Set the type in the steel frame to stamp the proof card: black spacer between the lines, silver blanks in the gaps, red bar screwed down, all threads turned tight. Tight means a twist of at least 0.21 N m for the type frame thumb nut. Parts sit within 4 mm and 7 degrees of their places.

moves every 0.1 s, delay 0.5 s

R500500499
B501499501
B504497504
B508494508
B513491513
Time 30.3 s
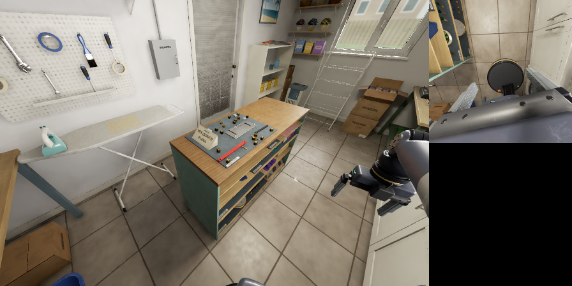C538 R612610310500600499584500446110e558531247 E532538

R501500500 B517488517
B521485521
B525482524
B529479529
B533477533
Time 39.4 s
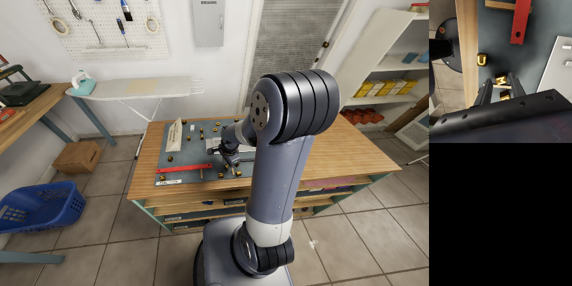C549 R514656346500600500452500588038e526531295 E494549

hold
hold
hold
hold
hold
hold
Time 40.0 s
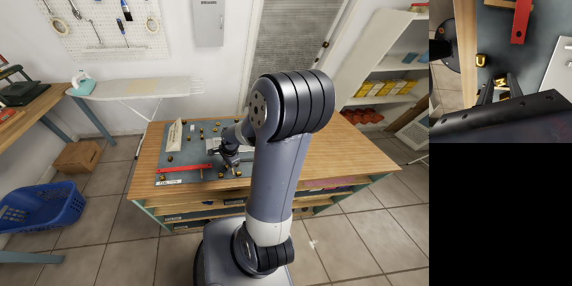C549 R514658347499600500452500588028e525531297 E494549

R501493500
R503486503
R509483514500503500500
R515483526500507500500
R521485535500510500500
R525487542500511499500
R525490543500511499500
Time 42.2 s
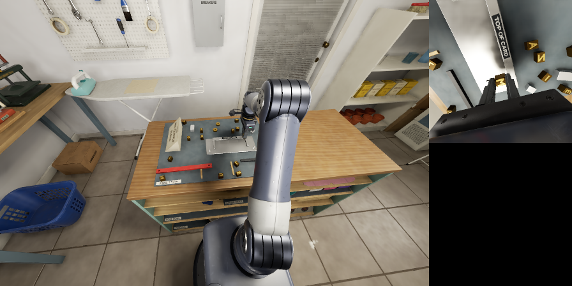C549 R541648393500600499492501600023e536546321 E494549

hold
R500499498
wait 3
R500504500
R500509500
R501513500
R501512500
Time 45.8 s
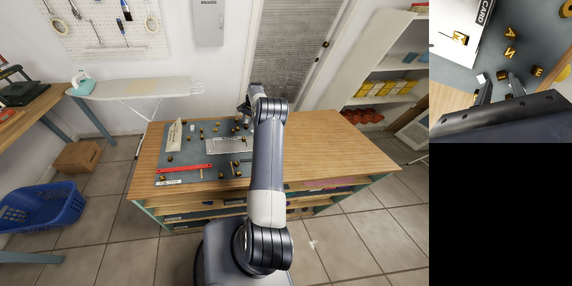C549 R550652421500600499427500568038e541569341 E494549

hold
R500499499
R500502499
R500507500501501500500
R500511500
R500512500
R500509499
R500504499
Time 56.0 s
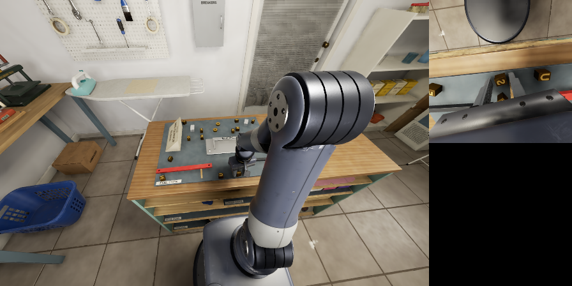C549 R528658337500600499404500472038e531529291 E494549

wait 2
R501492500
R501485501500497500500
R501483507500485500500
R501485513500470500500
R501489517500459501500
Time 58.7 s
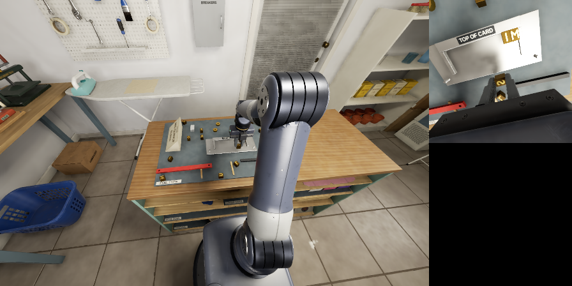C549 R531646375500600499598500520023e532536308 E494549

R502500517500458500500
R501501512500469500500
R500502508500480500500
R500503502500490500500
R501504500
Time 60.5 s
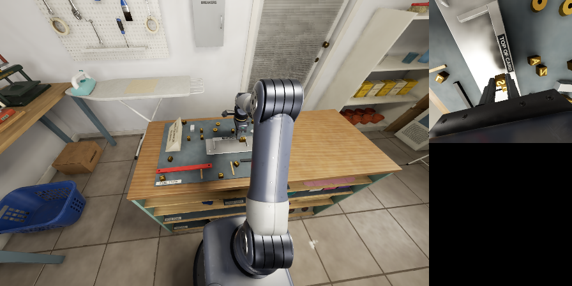C549 R532649392500600499492501600023e532545321 E494549

R502512500501500501500
R502510501
R502507501500500500500
R501503501
R500501500
hold
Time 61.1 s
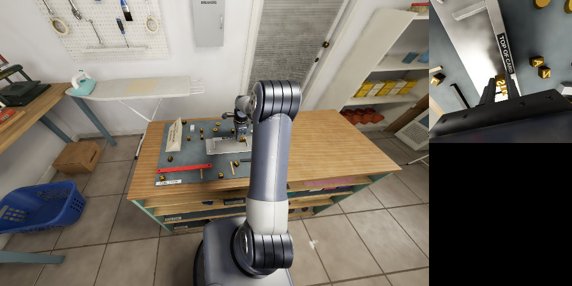C549 R532653392500600499492501600023e532546322 E494549

hold
R500500499500500500510
R500500499500500500505
hold
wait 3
R501495500
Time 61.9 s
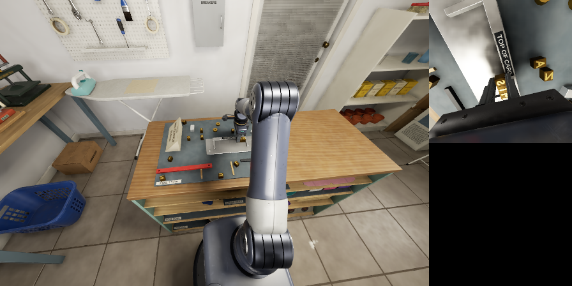C549 R533656393500600500492500600023e533548324 E494549

R501489500
R507484504500506500500
R519484512500515500500
R531488522500525500510
R538494528500533500500
R539499529500535500500
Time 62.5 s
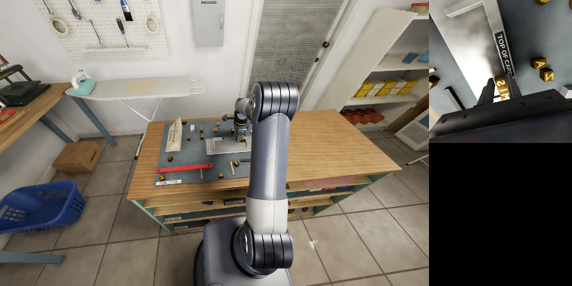C549 R533656393500600499492501600028e533548324 E494549

R537502527500532500500
R530504522500526500500
R521504515500518500500
R511504507501510500500
R505505502
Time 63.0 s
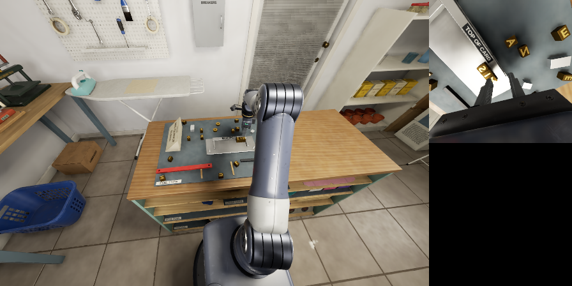C549 R544649402500600499527501596038e538551327 E494549

R501504500
hold
hold
hold
R500505499500500499500
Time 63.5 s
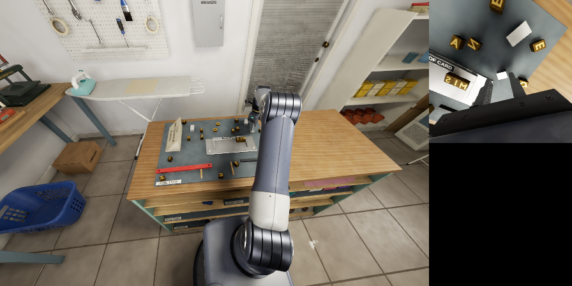C549 R558652412499600499563501577038e545561335 E494549

R499511499
R499513499
R500511499
R501507499
hold
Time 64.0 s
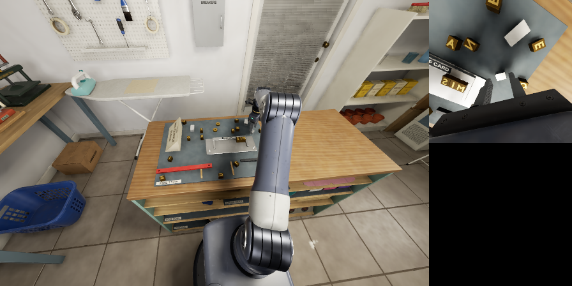C549 R558653412499600500564501577038e545562335 E494549

R500499499
R500499500500500500473
hold
R500499499
hold
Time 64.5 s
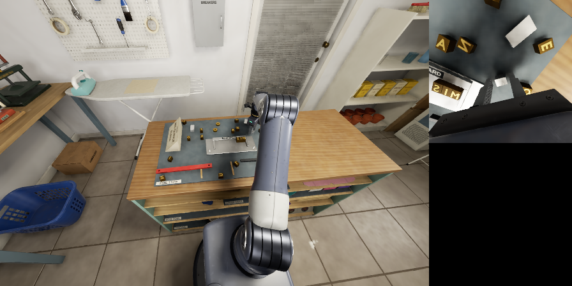C549 R558659412500600500564500577038e545564337 E494549

hold
hold
hold
hold
R500493499
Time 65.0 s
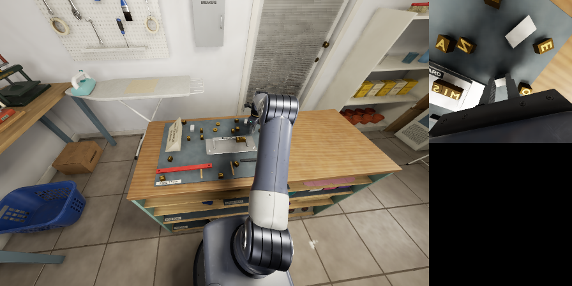C549 R558659412500600499564500577023e545564337 E494549

R499487498500499500500
R491482493500493500500
R482480487500487500500
R472482480500480500500
R464487474500474500500
R461491472500471500500
R461493472499472500500
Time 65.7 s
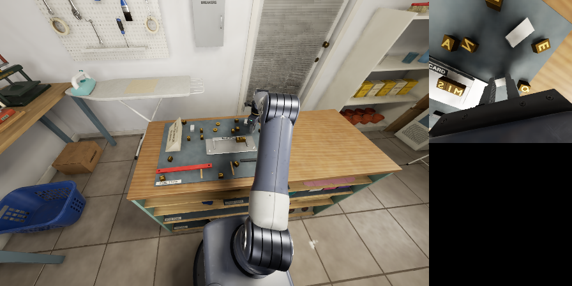C549 R558655412500600500562500578023e545563336 E494549

R465496474499475501500
R470497478500478501500
R479499484500484501500
R487501490500490500500
R494503495
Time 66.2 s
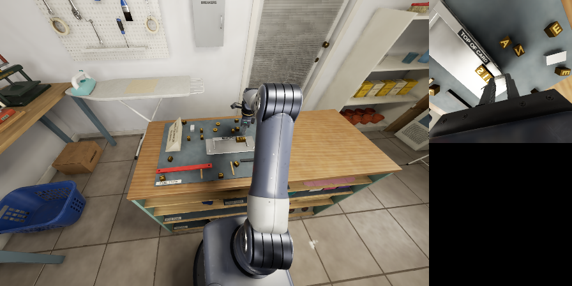C549 R540648400501600500523500597023e537550327 E494549

R498504498
R501503499
R501501499
hold
hold
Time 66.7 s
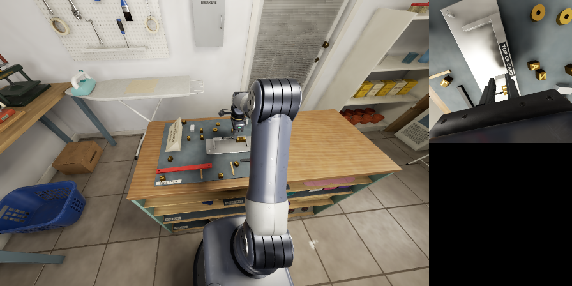C549 R528648392500600499492501600023e530544320 E494549

R501505500
R502510501500500501500
R502513501
R502514501
R502512501
R502508501
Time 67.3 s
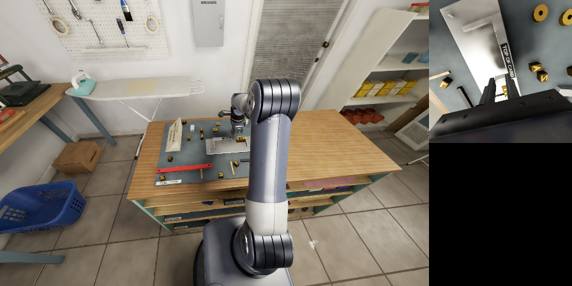C549 R528649392500600500492500600023e530545320 E494549

R501504501
hold
hold
R500499499
hold
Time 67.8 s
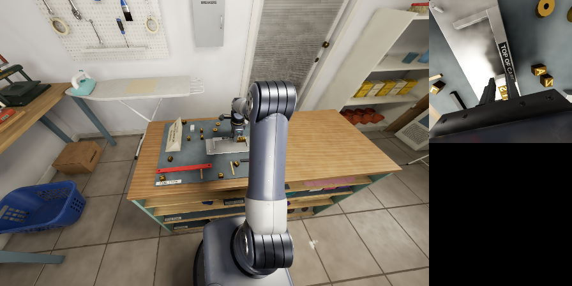C549 R528656392499600499492501600023e531548324 E494549

hold
hold
R501499499500500500510
R501499499500500500505
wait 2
R500497500
R501491500500501500500
R503487501500507500500
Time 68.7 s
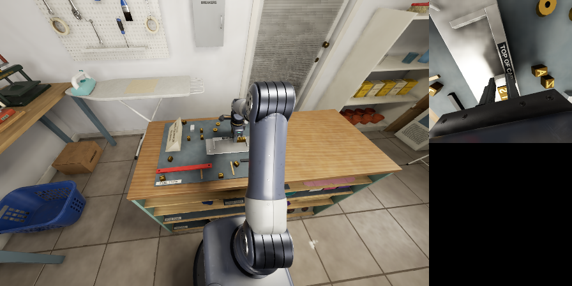C549 R528657393499600499492501600023e531548324 E494549

R509487503500522500500
R513490506500536500500
R516493507500544500500
R517495507499548500510
R518496507499550500500
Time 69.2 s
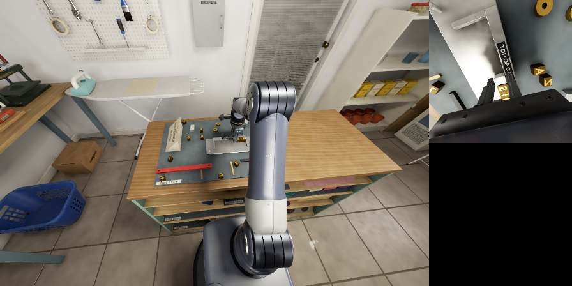C549 R529654393499600499494501600028e531548324 E494549

R518496507500549500500
R518496508500550499500
R518496508500550500500
R517497507500550500500
R517498507500550500500
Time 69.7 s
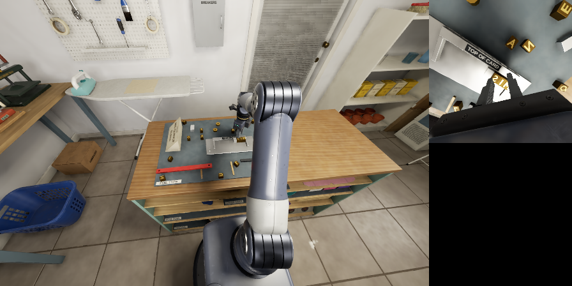C549 R536650397499600499563501577035e534548324 E494549

R517498507500549500500
R517498507500549500500
R518499507500549500500
R518499508500549500500
R518500508500551500500
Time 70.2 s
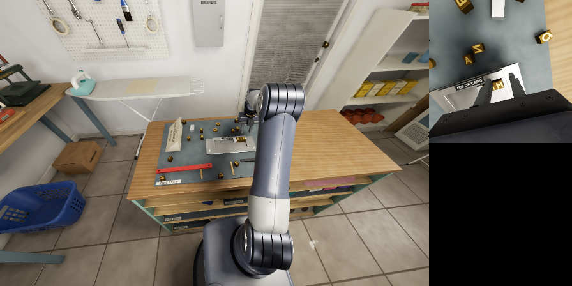C549 R546649401499600499600501494038e538550326 E494549

R517500507500550500500
R517500507500549499500
R517501507500550500500
R517502507500550500500
R518502507500549500500
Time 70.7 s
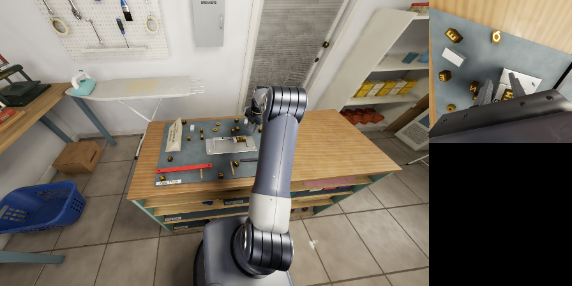C549 R555648406499600499555500416038e543554329 E494549

R517502507500549500500
R516502507500548500500
R515502506500544500500
R513502505500538500500
R509502504500527499500
